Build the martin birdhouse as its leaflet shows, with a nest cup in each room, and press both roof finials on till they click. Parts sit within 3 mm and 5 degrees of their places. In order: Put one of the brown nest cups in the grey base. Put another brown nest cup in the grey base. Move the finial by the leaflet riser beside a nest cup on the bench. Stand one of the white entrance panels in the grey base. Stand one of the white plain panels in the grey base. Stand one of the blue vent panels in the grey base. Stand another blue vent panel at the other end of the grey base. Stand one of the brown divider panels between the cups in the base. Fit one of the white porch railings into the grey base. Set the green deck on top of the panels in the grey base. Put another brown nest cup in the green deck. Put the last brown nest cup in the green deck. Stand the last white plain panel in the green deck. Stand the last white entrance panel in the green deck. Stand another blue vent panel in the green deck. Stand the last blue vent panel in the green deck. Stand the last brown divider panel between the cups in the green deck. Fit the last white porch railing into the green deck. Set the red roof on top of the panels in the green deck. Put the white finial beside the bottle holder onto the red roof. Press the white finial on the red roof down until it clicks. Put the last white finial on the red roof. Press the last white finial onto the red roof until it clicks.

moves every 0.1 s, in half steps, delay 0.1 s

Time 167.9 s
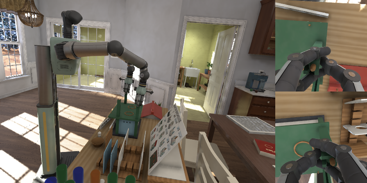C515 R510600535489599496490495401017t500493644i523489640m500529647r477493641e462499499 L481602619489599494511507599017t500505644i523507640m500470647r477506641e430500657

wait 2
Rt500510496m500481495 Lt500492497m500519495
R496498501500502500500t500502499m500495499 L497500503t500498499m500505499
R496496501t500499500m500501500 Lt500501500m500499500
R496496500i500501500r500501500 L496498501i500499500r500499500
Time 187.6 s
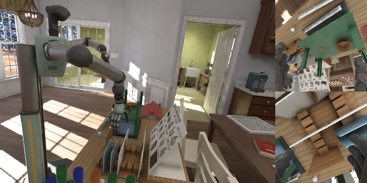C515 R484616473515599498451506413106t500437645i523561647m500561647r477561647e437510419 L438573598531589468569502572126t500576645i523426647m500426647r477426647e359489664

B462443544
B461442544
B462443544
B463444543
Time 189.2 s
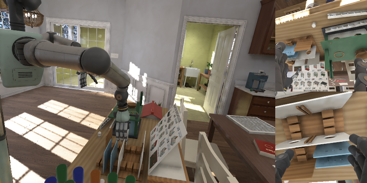C515 R491616451515599503481506402106t500437645i523561647m500561647r477561647e463510386 L408573556540589479543502590126t500576645i523426647m500426647r477426647e312489594

hold
hold
hold
hold
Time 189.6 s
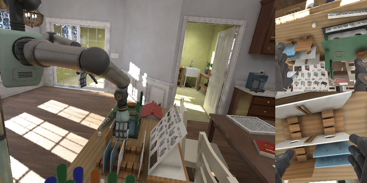C515 R491616450515599504481506402106t500437645i523561647m500561647r477561647e463510385 L408573554540589480543501590126t500576645i523426647m500426647r477426647e312489594

hold
hold
R513502478496494501500
R531508452493486505500
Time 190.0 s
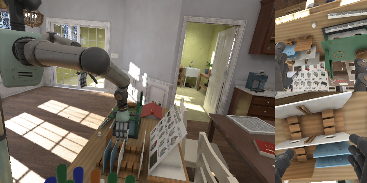C515 R492616449515599503483505402106t500437645i523561647m500561647r477561647e462511385 L408573555540589479543502590126t500576645i523426647m500426647r477426647e312489594

R547514430492482507500
R558514413492480507500
R559514404492480507500
R554514403494480507500
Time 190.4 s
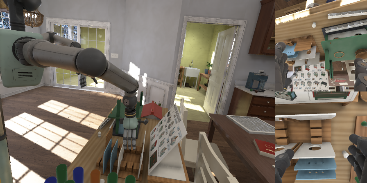C515 R504620432509600499497499400106t500437645i523561647m500561647r477561647e460512380 L408573555540589480543502590126t500576645i523426647m500426647r477426647e312489594

R553514400497480503500
R550514399499480503500
R546518400501482502500
R548524399502482499500
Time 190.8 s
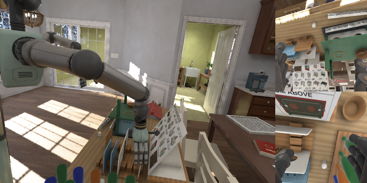C515 R515624410506600499512499401106t500437645i523561647m500561647r477561647e457514376 L408573555540589480543502590126t500576645i523426647m500426647r477426647e312489594

R548530404504484494500
R547538408507484489500
R549554418508488480500
R549566435507492472500
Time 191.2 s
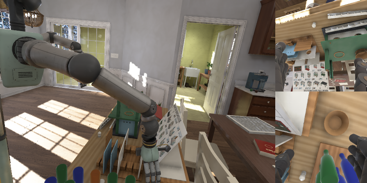C515 R527633390513599505523502403106t500437645i523561647m500561647r477561647e457517375 L408573555540589480543502590126t500576645i523426647m500426647r477426647e312489594

R539570462505496468500
R529566487503500469500
R515554501503500480500
R504538505
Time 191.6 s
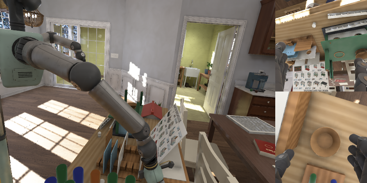C515 R535647384531595508525500403106t500437645i523561647m500561647r477561647e457525378 L408573555540589480543502590126t500576645i523426647m500426647r477426647e312489594

R498520505500502496500
hold
hold
hold
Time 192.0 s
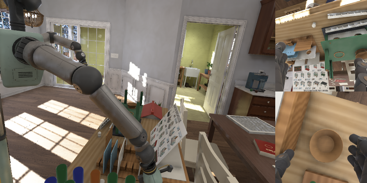C515 R535650385533594508524499403106t500437645i523561647m500561647r477561647e458527379 L408573555540589480543502590126t500576645i523426647m500426647r477426647e312489594

R500520494
R501544487
R500556487
R499554492
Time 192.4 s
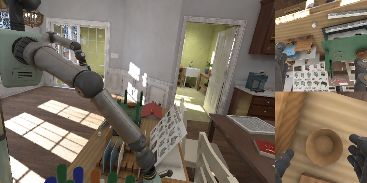C515 R535658383532594508524499403106t500437645i523561647m500561647r477561647e459534384 L408573555540589480543502590126t500576645i523426647m500426647r477426647e312489594

R497548497501500497500
R496536500
R496516500
R498502501
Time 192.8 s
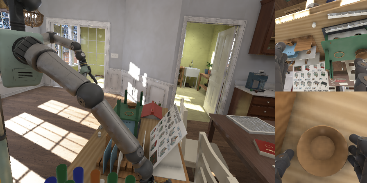C515 R535667382533594508524500403106t500437645i523561647m500561647r477561647e457544389 L408573555540589480543502590126t500576645i523426647m500426647r477426647e312489594

hold
hold
Rt500502500i500499500m500498500r500499500
Rt500506500i500495500m500495500r500495500
Rt500509500i500492500m500492500r500492500
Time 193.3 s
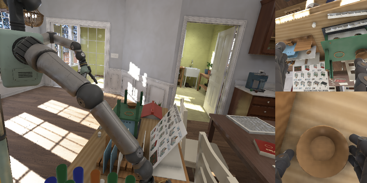C515 R536667382533594508524500403103t500439645i523560647m500559647r477560647e457544390 L408573555540589480543502590126t500576645i523426647m500426647r477426647e312489594

Rt500511500i500490500m500490500r500490500
Rt500509500i500489500m500489500r500489500
Rt500507500i500488500m500488500r500488500
Rt500505500i500495500m500495500r500495500
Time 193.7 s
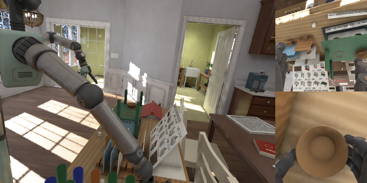C515 R536667382533594508524500403080t500449645i523547647m500547647r477547647e457544390 L408573555540589480543502590126t500576645i523426647m500426647r477426647e312489594

Rt500503500i500500499m500495500r500495500
Rt500498500i500499500m500499500r500499500
Rt500503501i500495500m500496500r500497500
Rt500509501i500492500m500493500r500495500
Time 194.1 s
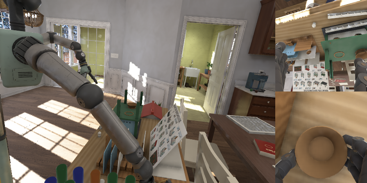C515 R536667382533594508524500403081t500447645i523547646m500546647r477543647e457544390 L408573555540589480543502590126t500576645i523426647m500426647r477426647e312489594

Rt500512501r500494500
Rt500515499i500489499m500489499r500492499
Rm500488499
hold
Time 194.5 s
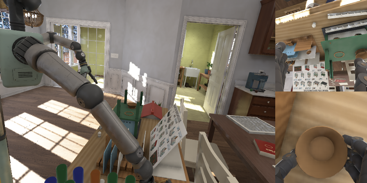C515 R536667382533594508524500403077t500450645i523545646m500545647r477537646e457544390 L408573555540589480543502590126t500576645i523426647m500426647r477426647e312489594

Ri500488500
Rt500513500
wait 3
R496496500
hold
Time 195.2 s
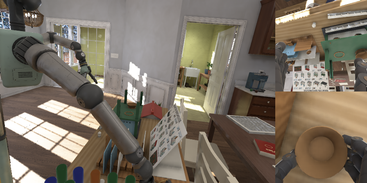C515 R535667382533594508524500403077t500450645i523545646m500545646r477536646e457544389 L408573555540589480543502590126t500576645i523426647m500426647r477426647e312489594

hold
hold
R500470500
R497440499498500501500
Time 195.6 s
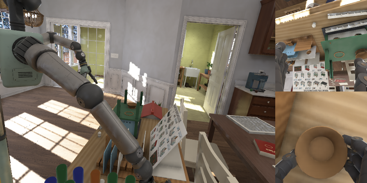C515 R535665382533594508524499403077t500450645i523545646m500545646r477536646e458542388 L408573555540589480543502590126t500576645i523426647m500426647r477426647e312489594

R489414498493502509500
R477400502485504518500
R470388517481504524500
R463386533479502525500
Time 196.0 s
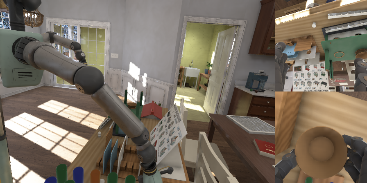C515 R531645383524597499523493403077t500450645i523545647m500545646r477536646e459523379 L408573555540589480543502590126t500576645i523426647m500426647r477426647e312489594

R460390553478502521500
R459400568480500516500
R460410583485498512500
R461420591488498509500
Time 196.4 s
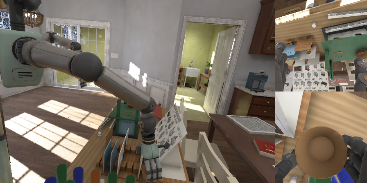C515 R523624397513598486524484404077t500450645i523545647m500545646r477536646e458514377 L408573555540589480543502590126t500576645i523426647m500426647r477426647e312489594

R462428599491498505500
R462436606492496503500
R462444610496494500500
R462450612499494498500
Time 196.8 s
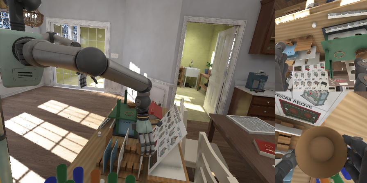C515 R515610419512598482528479406077t500450645i523545647m500545646r477536646e462510383 L408573555540589480543502590126t500576645i523426647m500426647r477426647e312489594

R464454611503494497500
R464456616505494496500
R463460614505494496500e523480562
R464462617505492496500e522470571
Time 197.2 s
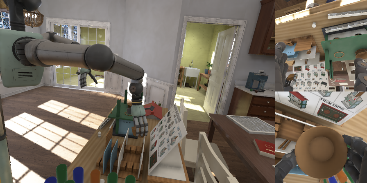C515 R508601443516597485532480407077t500450645i523545647m500545646r477536646e466506394 L408573555540590480543502590126t500576645i523426647m500426647r477426647e312489594

R466464617507492495500e519464574
R467466614508492493500e514466574
R466466617511492494500e511472577
R467472614511492494500e507478578
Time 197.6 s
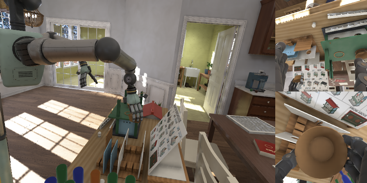C515 R502594469521597491536484408077t500450645i523545647m500545646r477536646e469499409 L408573555540590480543502590126t500576645i523426647m500426647r477426647e312489594

R470472615511490494500e505484577
R468474616511490494500e502492582
R469478618511490496500e499492584
R471482617511490496500
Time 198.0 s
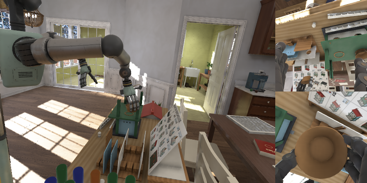C515 R496589495526597500542489410077t500450645i523545647m500545646r477536646e470496426 L408573555540589480543502590126t500576645i523426647m500426647r477426647e312489594

R473484618512490493500
R475490618512490493500
R477496617511490496500
R479504618512490498500
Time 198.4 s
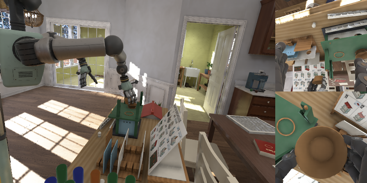C515 R491587521529595510548494413077t500450645i523545647m500545646r477536646e467496445 L408573555540589480543502590126t500576645i523426647m500426647r477426647e312489594

R485518616510490498500
R489534610509490497500
R495558598506492498500
R503580578504494500500
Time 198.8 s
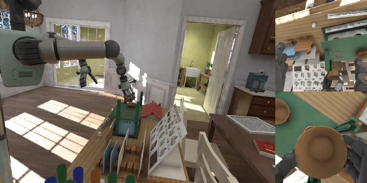C515 R490594546529594517554498416077t500450645i523545647m500545646r477536646e460503464 L408573555540589480543502590126t500576645i523426647m500426647r477426647e312489594

R504598552503496501500
R506602528
R505582509502498499500
R503556497
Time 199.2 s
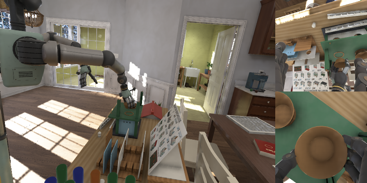C515 R491615555527594518556500417077t500450645i523545647m500545646r477536646e454517475 L408573555540589479543502590126t500576645i523426647m500426647r477426647e312489594

R502526493
R500508494
hold
hold
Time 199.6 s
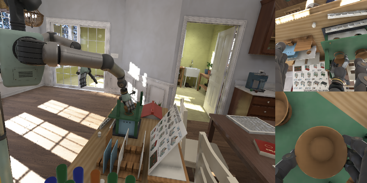C515 R491618555528594519556500417077t500450645i523545647m500545646r477536646e453519475 L408573555540589479543502590126t500576645i523426647m500426647r477426647e312489594

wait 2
R500500494
hold
R500500494
hold
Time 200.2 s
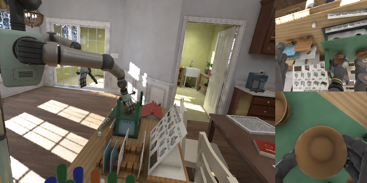C515 R491619554528594519556500417077t500450645i523545647m500545646r477536646e454520475 L408573555540589479543502590126t500576645i523426647m500426647r477426647e312489594

hold
hold
R499498498499500498500
R500502496
R500508494499500498500
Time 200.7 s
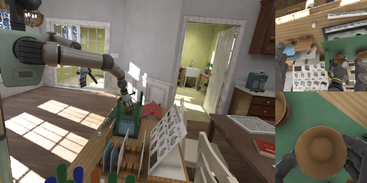C515 R491619554528594518556499417077t500450645i523545647m500545646r477536646e453520475 L408573555540589479543502590126t500576645i523426647m500426647r477426647e312489594

R502510493
R500508496501500497500
R502508495
R502508495499500498500
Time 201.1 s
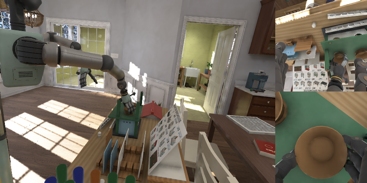C515 R492621554530594518556498417077t500450645i523545647m500545646r477536646e453521475 L408573555540589479543502590126t500576645i523426647m500426647r477426647e312489594

R500508496499500498500
R499510496
R499510496
R499506496
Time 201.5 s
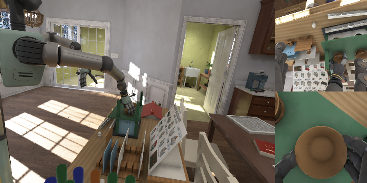C515 R492624553530594518556498417077t500450645i523545647m500545646r477536646e452523476 L408573555540589479543502590126t500576645i523426647m500426647r477426647e312489594

hold
R499498496
hold
hold
hold
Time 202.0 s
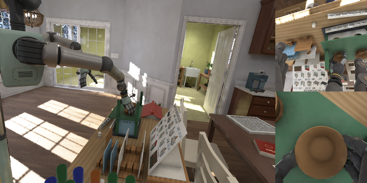C515 R492624553530594518556498417077t500450645i523545647m500545646r477536646e452523476 L408573555540589479543502590126t500576645i523426647m500426647r477426647e312489594

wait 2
Rt500508500i500493500m500493500r500499500
Rt500501500i500499500m500499500r500499500
Rt500499500i500501500m500501500r500501500
hold
Rt500499500i500501500m500501500r500502500
Rm500501500r500502500
Rt500496500i500504500m500504500r500505500
Rt500493500i500508500m500507500r500511500
Rt500490500i500511500m500510500r500517500
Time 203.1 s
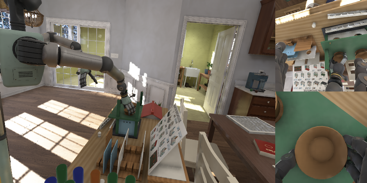C515 R492624553530594518556498417085t500446644i523549647m500549647r477540646e452523476 L408573555540589479543502590126t500576645i523426647m500426647r477426647e312489594

Rt500489500i500511500m500511500r500518500
Rt500492500i500507500r500513500
Rt500497500
Rt500501500r500503500
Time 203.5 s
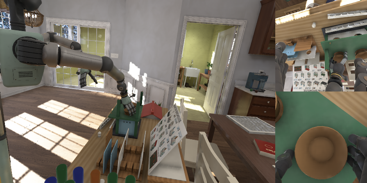C515 R492624553530594518556498417106t500436645i523561647m500560647r477559646e452523476 L408573555540589479543502590126t500576645i523426647m500426647r477426647e312489594

hold
hold
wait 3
R499468496t500504500i500498500m500497500r500497500
R499436496t500507500i500494500m500494500r500493500
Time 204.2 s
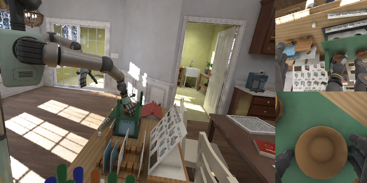C515 R492622553530594518556498417104t500438645i523561647m500560647r477560647e453521475 L408573555540589479543502590126t500576645i523426647m500426647r477426647e312489594

R501416497t500510500i500491500m500491500r500490500
R497410497t500510500i500489500m500489500r500489500
R499404498t500508500i500489500m500488500r500489500
R501402497t500506500i500489500m500488500r500489500
